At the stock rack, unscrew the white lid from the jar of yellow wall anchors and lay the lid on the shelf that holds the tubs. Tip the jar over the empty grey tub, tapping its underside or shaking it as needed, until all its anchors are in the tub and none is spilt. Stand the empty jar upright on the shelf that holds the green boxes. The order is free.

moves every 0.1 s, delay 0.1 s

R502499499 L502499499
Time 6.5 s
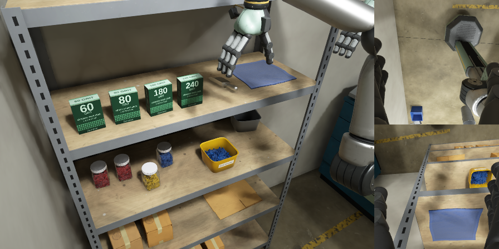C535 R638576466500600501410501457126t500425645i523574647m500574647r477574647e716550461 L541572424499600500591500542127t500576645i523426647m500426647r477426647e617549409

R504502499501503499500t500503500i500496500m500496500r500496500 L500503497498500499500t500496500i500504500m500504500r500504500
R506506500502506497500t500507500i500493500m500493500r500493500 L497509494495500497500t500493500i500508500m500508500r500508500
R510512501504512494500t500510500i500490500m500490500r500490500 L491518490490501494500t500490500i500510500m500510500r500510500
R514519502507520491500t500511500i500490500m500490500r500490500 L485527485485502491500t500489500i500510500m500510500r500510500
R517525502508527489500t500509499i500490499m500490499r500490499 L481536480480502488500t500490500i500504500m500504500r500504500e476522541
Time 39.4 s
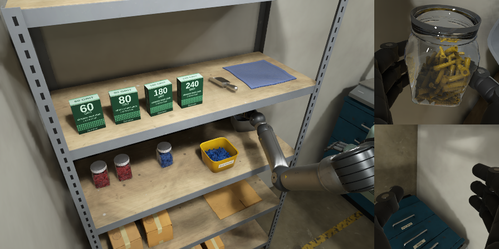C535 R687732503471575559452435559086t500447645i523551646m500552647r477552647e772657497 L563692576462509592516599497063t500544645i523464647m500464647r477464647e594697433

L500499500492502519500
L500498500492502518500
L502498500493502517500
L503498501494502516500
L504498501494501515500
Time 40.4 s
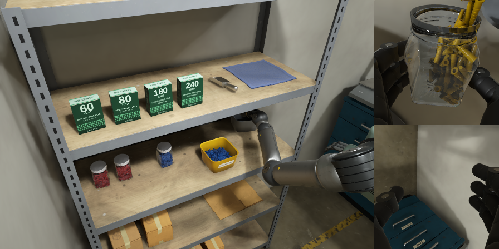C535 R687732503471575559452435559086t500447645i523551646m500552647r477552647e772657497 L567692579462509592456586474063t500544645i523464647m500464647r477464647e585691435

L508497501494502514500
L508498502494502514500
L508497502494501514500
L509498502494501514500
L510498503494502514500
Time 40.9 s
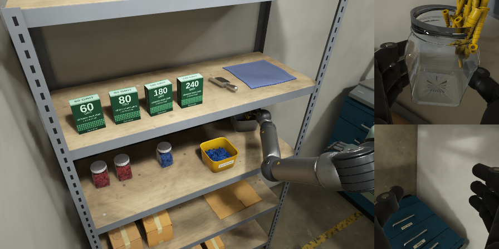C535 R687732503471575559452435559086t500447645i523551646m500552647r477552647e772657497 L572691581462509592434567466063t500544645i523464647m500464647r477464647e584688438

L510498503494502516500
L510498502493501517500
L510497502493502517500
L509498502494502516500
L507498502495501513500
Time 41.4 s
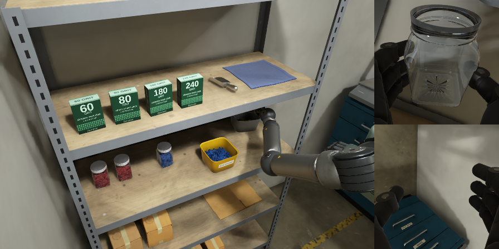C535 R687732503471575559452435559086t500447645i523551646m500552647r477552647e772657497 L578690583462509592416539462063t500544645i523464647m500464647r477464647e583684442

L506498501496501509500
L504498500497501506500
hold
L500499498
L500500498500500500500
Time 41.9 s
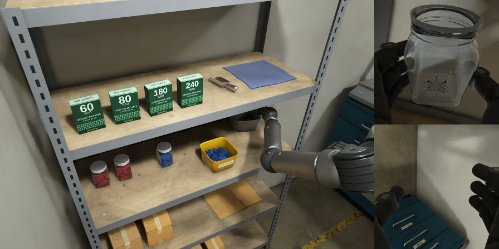C535 R687732503471575559452435559086t500447645i523551646m500552647r477552647e772657497 L580690584462509592411525461063t500544645i523464647m500464647r477464647e583681444

hold
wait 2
L499498498
L500497497
L503493495500501499500
L507487491500503499500
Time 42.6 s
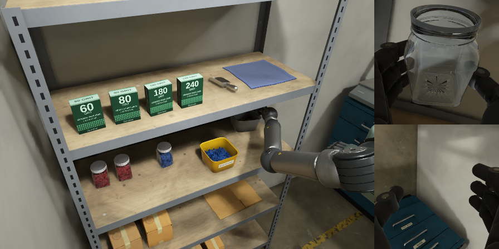C535 R687732503471575559452435559086t500447645i523551646m500552647r477552647e772657497 L580690584462509592411525461063t500544645i523464647m500464647r477464647e583681443

L512479483500506497500e480501488
L517472475500508496500
L521468466501509495500
L523469459502510493500
L523473451504511493500
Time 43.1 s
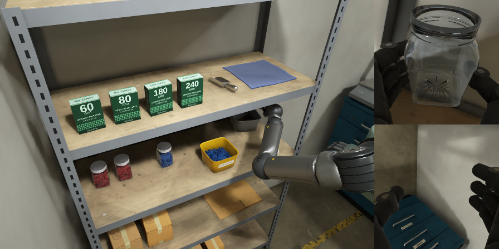C535 R687732503471575559452435559086t500447645i523551646m500552647r477552647e772657497 L588679574474511596409531471063t500544645i523464647m500464647r477464647e572684435

L521481447506509493500
L518489444507508492500
L516494441509507492500e482513455
L513499440511506492500
L511503439512506492500
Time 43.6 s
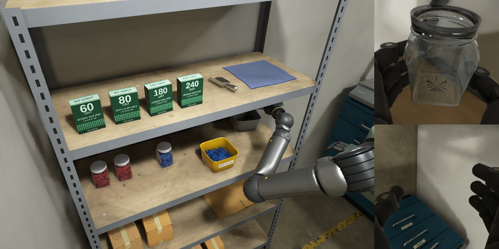C535 R687732503471575559452435559086t500447645i523551646m500552647r477552647e772657497 L600670545491503600412546491063t500544645i523464647m500464647r477464647e561691413

L509507440513505492500
L507509440514504491500
L506511440515504491500e499506448
L504512439517504490500e499501449
L501510441518505489500
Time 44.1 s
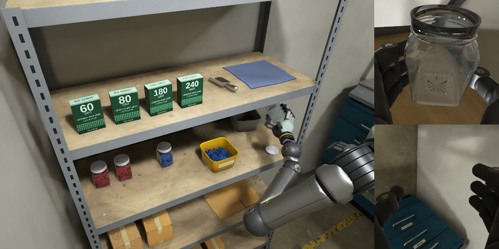C535 R687732503471575559452435559086t500447645i523551646m500552647r477552647e772657497 L605673512500480598420559512063t500544645i523464647m500464647r477464647e558697383

L497507443519505488500
L489501446520506486500
L480493451522507485500
L471484459523508483500
L465477464524510481500
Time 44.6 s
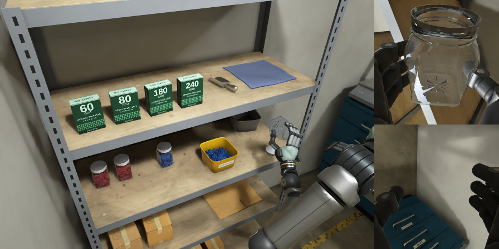C535 R687732503471575560452435559086t500447645i523551646m500552647r477552647e772657497 L601674482501447585439567542063t500544645i523464647m500464647r477464647e558694361

L462470468524511480500e502501495
L462465472524512480500
L462461477523513481500
L463457480522514481500e513511502
L466453484520514480500e513512504
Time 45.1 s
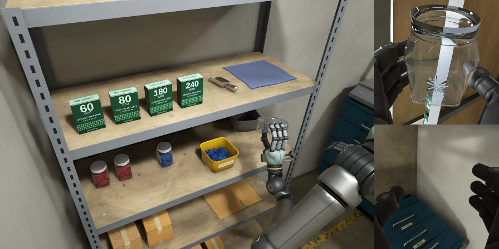C535 R686732503471575560452435559086t500447645i523551646m500552647r477552647e772657497 L581656466491418556477557579063t500544645i523464647m500464647r477464647e559694358

L467451487518515480500
L471449491515515481500
L473447494513516479500
L475447498510516478500
L475448503507516478500e493501527
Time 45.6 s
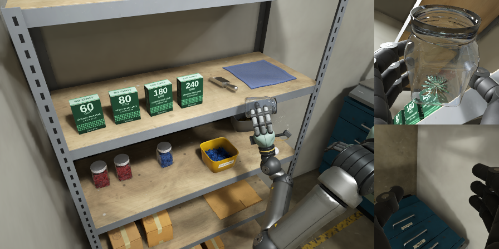C535 R687732503472575560452435559086t500447645i523551646m500552647r477552647e772657497 L563629460471411534519530594063t500544645i523464647m500464647r477464647e562697363

L475455511503515478500e492499532
L473462518499514477500e494498537
L471472525494511477500e494496539
L472483528489510478500e494492538
L475490527486509478500e492491534
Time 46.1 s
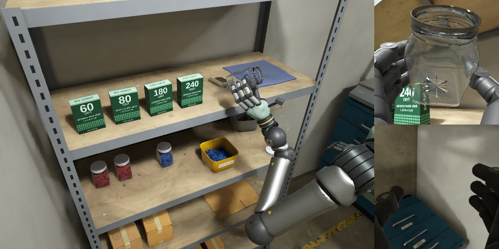C535 R687732503472575560452435559086t500447645i523551646m500552647r477552647e772657497 L547607468445428542552510585063t500544645i523464647m500464647r477464647e558697381

L479496523485509479500e492488532
L484500518484509480500e491486528
L488504513483509481500e490482523
L492506508484508483500e490483517
L494506504486507485500e498492517
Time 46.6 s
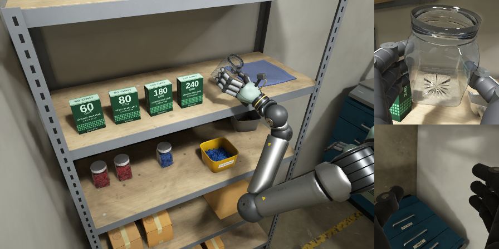C535 R687732503471575560452435559086t500447645i523551646m500552647r477552647e772657497 L536606481434467567569507572063t500544645i523464647m500464647r477464647e554690397

L495508502486506485500e521510533
L494512501484507484500e535513548
L495517502484507484500e528503545
L496519504487507486500e514496530
L495520503491505490500e509498516
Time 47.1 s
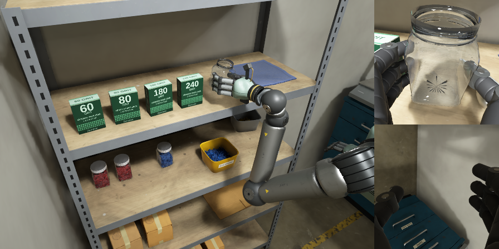C535 R687732503472575560452435559086t500447645i523551646m500552647r477552647e772657497 L533613483440507579580503560063t500544645i523464647m500464647r477464647e563691415

L494520503495502494500e512505507
L496518503498501498500
L498514502499500500500
L500511500
L500508499
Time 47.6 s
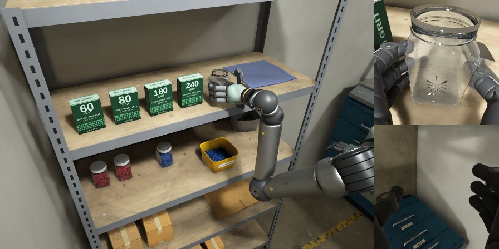C535 R687732503472575560452435559086t500447645i523551646m500552647r477552647e772657497 L530623486445520581583501556063t500544645i523464647m500464647r477464647e570694419

L500505499
hold
L499505500
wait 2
Lt500483498i500509499m500509499r500509499
Lt500496500i500502500m500502500r500502500
Lt500501500i500499500m500499500r500499500
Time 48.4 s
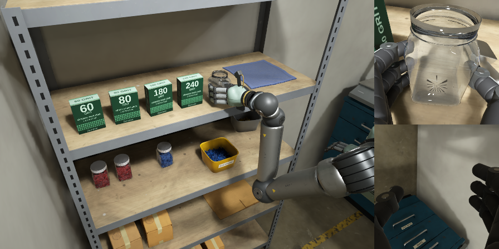C535 R687732503471575560452435559086t500447645i523551646m500552647r477552647e772657497 L531624486444519581582501557063t500544645i523464647m500464647r477464647e572696419

hold
Lt500501500i500499500m500499500r500499500
Li500499500m500499500r500499500
Lt500503500i500496500m500496500r500496500
Lt500507500i500490500m500490500r500491500
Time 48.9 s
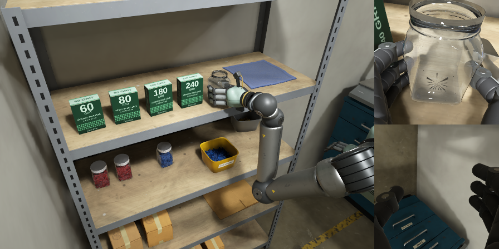C535 R687732503471575559452435559086t500447645i523551646m500552647r477552647e772657497 L530626486445520581583501556067t500546645i523462647m500462647r477462647e572696419

Lt500510500i500488500m500488500r500488500
Lt500507500
Lt500503500
Lt500499500
hold
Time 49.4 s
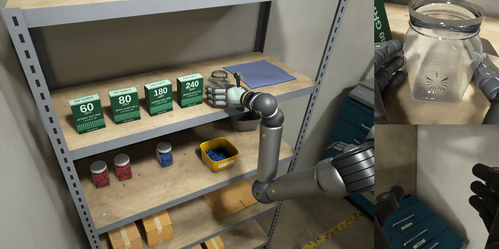C535 R687732503471575560452435559086t500447645i523551646m500552647r477552647e772657497 L530626486445520581583501556087t500554645i523450647m500450647r477449647e572696419

L500498498
L501497498
L502496497
L503495494
L506493489
L510490485
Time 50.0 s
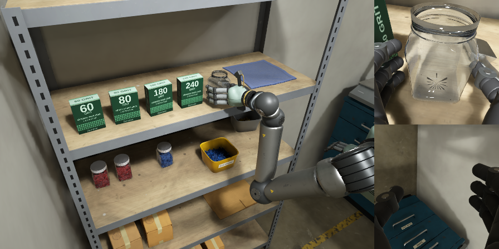C535 R687732503471575559452435559086t500447645i523551646m500552647r477552647e772657497 L531624484445520581583501556086t500553645i523450647m500449647r477449647e570695417

L513484480
L514479478
L515475478
L514473479
L512474482e479473506
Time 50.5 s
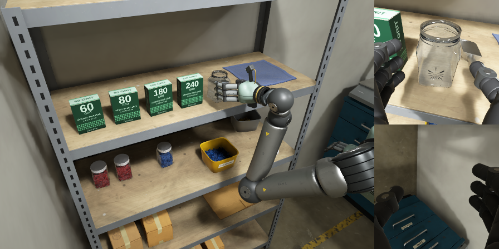C535 R687732503472575560452435559086t500447645i523551646m500552647r477552647e772657497 L538613474444520581582501557086t500553645i523450647m500449647r477449647e557687412

L508480487e483476504
L505488493e490486502
L503494496e496493502
Le500499501
hold
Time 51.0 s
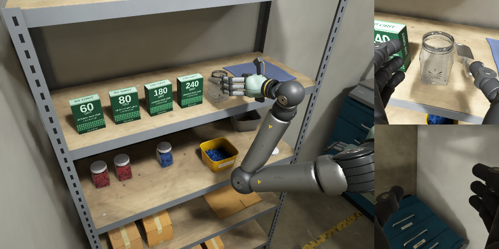C535 R687732503471575560452435559086t500447645i523551646m500552647r477552647e772657497 L542606469445520581583501556086t500553645i523450647m500449647r477449647e549677414

hold
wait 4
L501499499e504502504
hold
hold
hold
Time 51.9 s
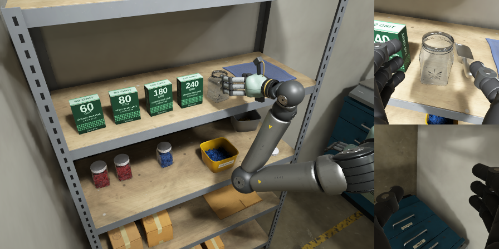C535 R687732503472575560452435559086t500447645i523551646m500552647r477552647e772657497 L542606470445520581583501556086t500553645i523450647m500449647r477449647e550677415

hold
hold
hold
hold
hold
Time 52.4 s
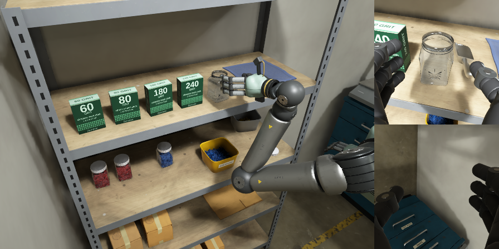C535 R687732503471575560452435559086t500447645i523551646m500552647r477552647e772657497 L542606470445520581583501556086t500553645i523450647m500449647r477449647e550677415

hold
hold
hold
hold
hold
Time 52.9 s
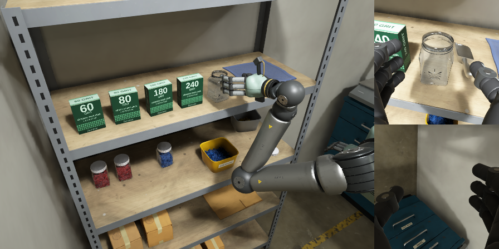C535 R687732503471575560452435559086t500447645i523551646m500552647r477552647e772657497 L542606470445520581583501556086t500553645i523450647m500449647r477449647e550677415

done
